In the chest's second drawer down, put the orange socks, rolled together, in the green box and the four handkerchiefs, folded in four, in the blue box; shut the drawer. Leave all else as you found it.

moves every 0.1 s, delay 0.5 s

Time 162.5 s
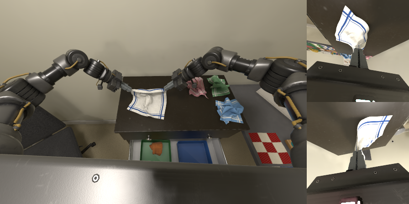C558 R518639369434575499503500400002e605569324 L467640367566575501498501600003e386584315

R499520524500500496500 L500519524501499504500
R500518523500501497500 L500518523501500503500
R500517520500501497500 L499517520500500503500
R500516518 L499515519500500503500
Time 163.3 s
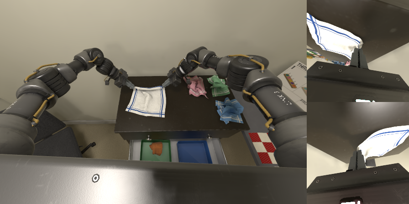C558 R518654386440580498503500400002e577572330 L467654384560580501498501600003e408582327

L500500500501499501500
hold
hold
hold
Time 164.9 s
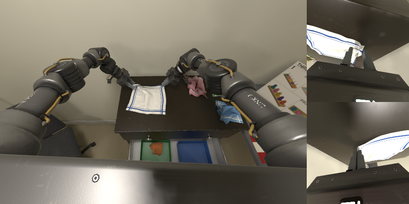C558 R517658392442582499503500400002e561576330 L467659390557582502497500600031e420579331

L497497499
L494494499
L491491500
L491490500
L491490500
L492492499
L496495500
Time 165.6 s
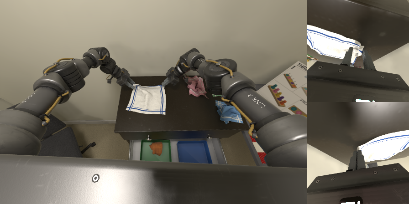C558 R517658392442582499503500400002e561576330 L466658390557582502497500600031e418579331

hold
L500499500
hold
hold
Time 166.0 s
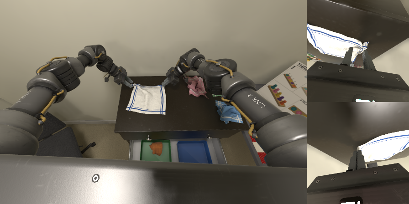C558 R517658392442582499503500400002e561576330 L463654390557582502497500600031e414577331

L499503502500501500500
L498506504499501499497
L498510505499502499500e534495508
L497509509500502500500e539496507
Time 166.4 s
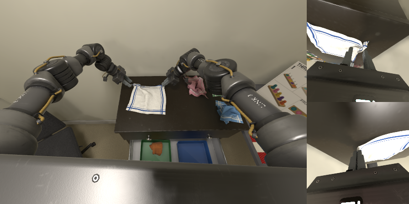C558 R517658392442582499503500400002e561576330 L462653390557582502497500600031e414577331

L495508513501502501500
L494507514501502500497
L494510510501502500500
L496510507500502500500
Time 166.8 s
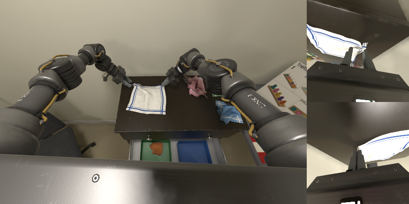C558 R517658392442582499503500400002e561576330 L461657391558581499499501600028e422576333

L498509504500501500500
L501509501500501500500
L505508501
L508507500
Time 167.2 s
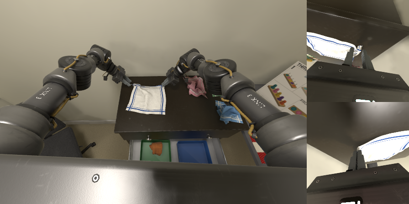C558 R517659392442582499503500400002e561576330 L459659396558582499502500600025e431577333

L509506500e500501500
L508505499e498500500
L505503499e499500500
L502501500e500501500
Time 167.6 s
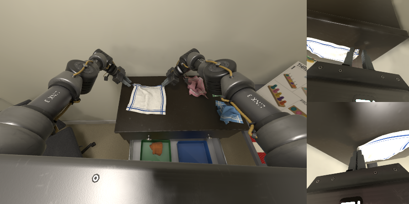C558 R517659392442582499503500400002e561576330 L459662397558582498503500600025e433581332

hold
hold
hold
L500500500500500500476
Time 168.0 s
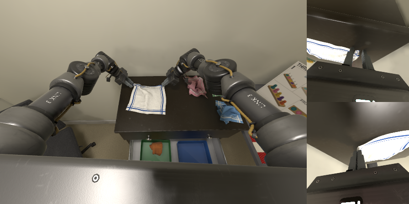C558 R517658392442582499503500400002e561576330 L463664397558582498503500600025e433582332

hold
hold
hold
hold
hold
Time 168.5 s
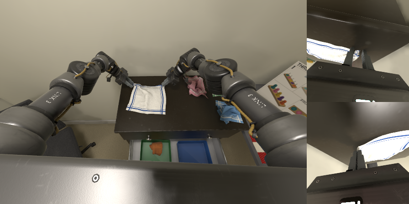C558 R517658392442582499503500400002e561576330 L462664397558582498503500600025e433581332

hold
hold
R503500498501502500500 L501496500501501499500
R505498496503504501500 L503492501503502499500
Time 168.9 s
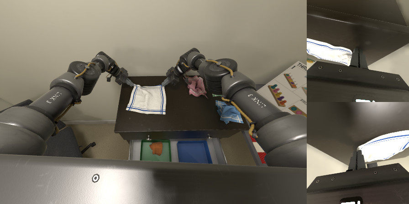C558 R517658392442582499503500400002e561576330 L463664397558582498503500600002e433582332

R508495495504505502500 L505487501505503498500
R510490495506505502500e554506493 L507485501506504498500
R511489496507506502500 L507483500506505497500
R510487496507506502500 L505483501506505497500
R507489496505506502500 L503482501505504497500
R504489496503504501500 L502483500503503498500
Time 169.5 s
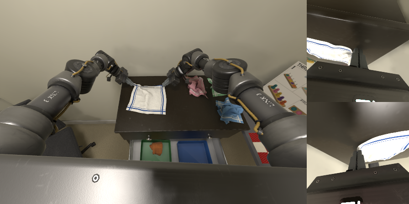C558 R519658391442581504498503400002e573575330 L464662397559581500505496600002e431578333

R502490496501502501500 L501483500
R501489495 L500483499499501499500
R500489495499500502500 L500482498498500499500
R500488495498500502500 L499481498498500499500
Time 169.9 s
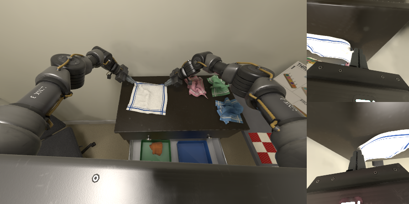C558 R522653389440579516490512401002e591579326 L466656398562579502511488599002e423573334

R501488495498500502500 L499481498498500499500
R500487496 L499481498
R500489496499500501500 L499482498499500499500
R500489497 L498484498499500499500
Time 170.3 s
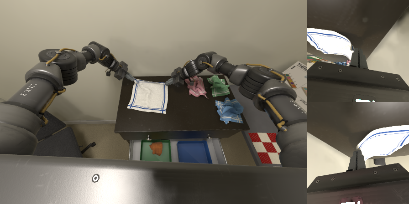C558 R523649387440578517488512402002e597578324 L466649397563578501513488598002e419569334

R501492497499500501500 L498487498
R501493498 L499489498499501500500
R501497498 L499494499
L499498500499500500500
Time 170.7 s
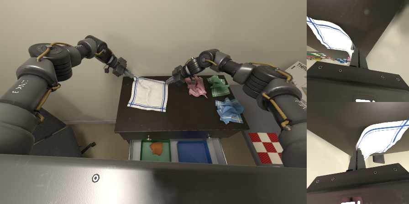C558 R523644386438577516487510401002e599577324 L466641397564577500512490599002e416564334

hold
hold
hold
L499500500
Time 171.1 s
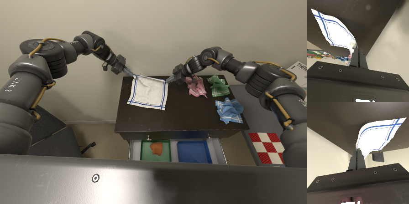C558 R523641385437576515487509401002e600576324 L466637396564576498513491599002e414561334

hold
R501501497498500499500 L499500498500501500500
R500501493497502499500 L498500493499502501500
R498500489496503499500 L497501488497503502500
R497501486495504498500 L497502483496504503500
R497501483494504498500 L497502480496504503500
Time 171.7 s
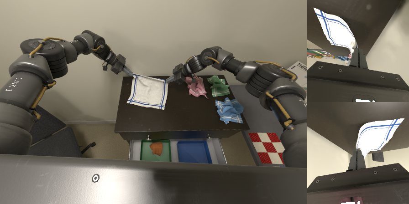C558 R523641385437576515487509401002e601576324 L466637396565576498513492599002e415561334

R497501482495504498500 L497502479496504503500
R496501482497503498500 L497503480497503503500
R496503482498501498500 L497506480499502503500
R496506482499500498500 L496508479500501503500
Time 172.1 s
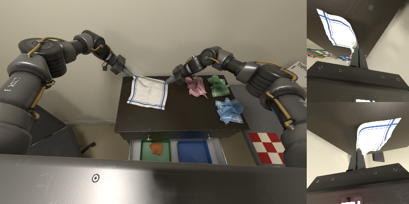C558 R522642381438578514484504401002e601576323 L466637392563577493516495599002e414560334

R495509481499500498500 L495510479
R495511481499500498500 L495512479500500502500
R496512482499500498500 L495513480501500502500
R497512485500500498500 L496513482501500502500
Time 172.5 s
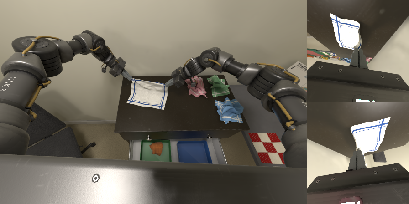C558 R521642375441580512480500402002e603577322 L465638385560579488520500598002e408559333

R497512485500500498500 L497513484500500502500
R498511486499500498500 L497515485500500502500
R498513487499500497500 L497516486500500502500
R497513488 L497516487501500502500
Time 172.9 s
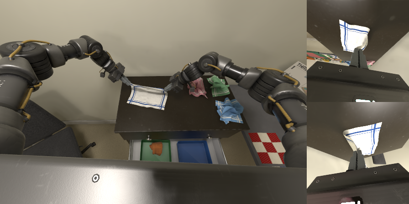C558 R519646368443582511480499402002e605581320 L463643377557581488520500598002e400562329

R497513488500500498500 L497515488501500502500
R498511490500500498500 L497513489500500502500
R499509491 L498510491
R499506494 L499508494500501501500
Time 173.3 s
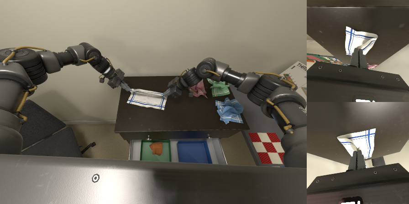C558 R518650362446583511480499402002e605584319 L461649370555583489520500598002e395566326

hold
R500501500
hold
hold
